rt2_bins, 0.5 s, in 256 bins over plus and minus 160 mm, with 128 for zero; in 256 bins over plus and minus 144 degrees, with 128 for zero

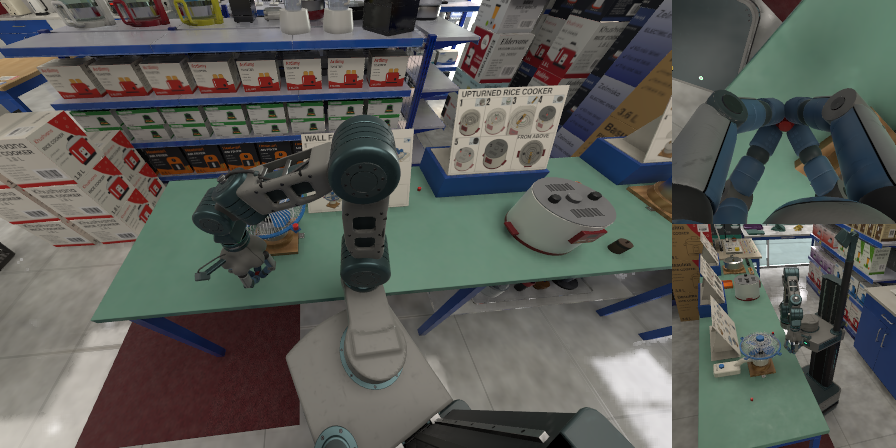R 366 190 975, 1 0 -100, 92 -40 0, 10, tips 0 -11 157, 13 0 157, 0 17 158, -16 0 157. Base. Head -28 51. Camera 7 127 1551, 56 -30 -78, -47 -88 0

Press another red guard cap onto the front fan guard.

0 184 144 202 128 128 128 255 128 128 128 128 128 128 128 128 128 128 128 128 128 128 128 128 128
